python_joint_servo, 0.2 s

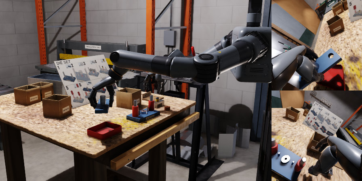R joints 48 32 -64 116 14 -106 105, 537 -20 132, 14 7 -99, 87 -48 9, 66, tips 16 5 123, 27 88 125, 6 88 125, -13 40 66. L joints 51 60 -40 70 -124 62 -151, 707 322 138, -1 0 -100, -98 -19 0, 48, tips 17 -13 124, 26 -78 125, 6 -77 124, -15 -77 121. Torso joints 785. Base. Camera 312 1459 499, 20 -95 -24, -98 -21 0
right.servo_j([0.832, 0.563, -1.117, 2.033, 0.246, -1.853, 1.840])
right.gripper.move(0.066)
right.move_thumb(0.016, 0.005, 0.123)
right.move_index(0.027, 0.088, 0.125)
right.move_middle(0.006, 0.088, 0.125)
right.move_ring(-0.013, 0.040, 0.066)
left.servo_j([0.896, 1.044, -0.690, 1.222, -2.160, 1.083, -2.639])
left.gripper.move(0.048)
left.move_thumb(0.017, -0.013, 0.124)
left.move_index(0.026, -0.078, 0.125)
left.move_middle(0.006, -0.077, 0.124)
left.move_ring(-0.015, -0.077, 0.121)
torso.move(0.785)
base.move(0.000, 0.000, 0.000)

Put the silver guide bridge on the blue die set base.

right.servo_j([0.744, 0.705, -1.083, 2.141, 0.258, -1.822, 1.803])
right.move_thumb(0.017, 0.005, 0.123)
left.servo_j([0.898, 1.052, -0.688, 1.235, -2.160, 1.092, -2.634])
left.gripper.move(0.033)
left.move_thumb(0.020, -0.047, 0.116)
left.move_index(0.025, -0.058, 0.121)
left.move_middle(0.006, -0.066, 0.121)
left.move_ring(-0.016, -0.073, 0.120)
